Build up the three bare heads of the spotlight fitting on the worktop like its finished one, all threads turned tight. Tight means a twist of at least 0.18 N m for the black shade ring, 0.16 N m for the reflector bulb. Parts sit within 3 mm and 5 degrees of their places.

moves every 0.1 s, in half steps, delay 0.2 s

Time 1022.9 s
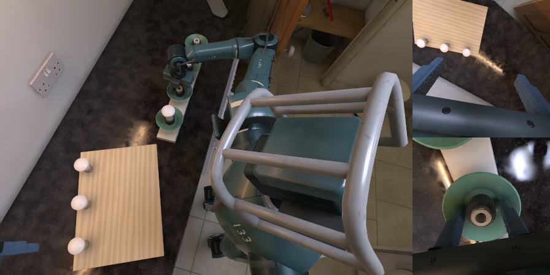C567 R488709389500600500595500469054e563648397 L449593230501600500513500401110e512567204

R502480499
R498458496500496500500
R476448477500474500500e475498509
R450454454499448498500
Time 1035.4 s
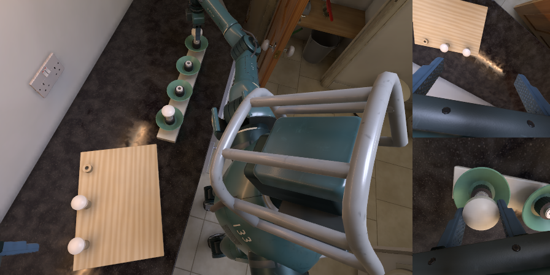C567 R504695457500600499510499401049e549654399 L449593230501600500513500401110e513567203

hold
hold
hold
R500500500500492500500
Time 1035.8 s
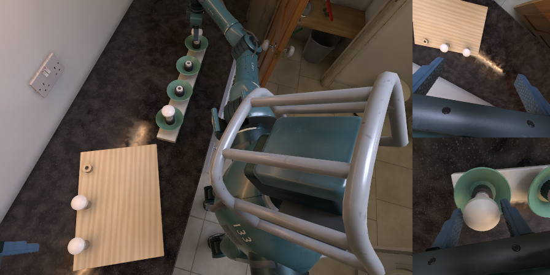C567 R504695458500600500490500400060e549654399 L449593230501600500513500401110e513567203

R500500500499454498500
R500498500499412498500e504492503
R500498500499394498500
R500500500499390498500e505492502
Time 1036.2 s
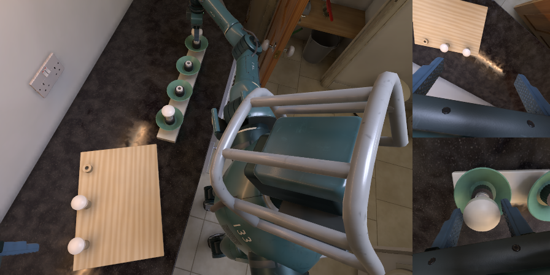C567 R504695458500600500496500400060e549653399 L449593230501600500513500401110e513567203

R498500501499390498500
R497500499497388499500e503492501
R500498500496388497500
R500498500499390498500e504496500
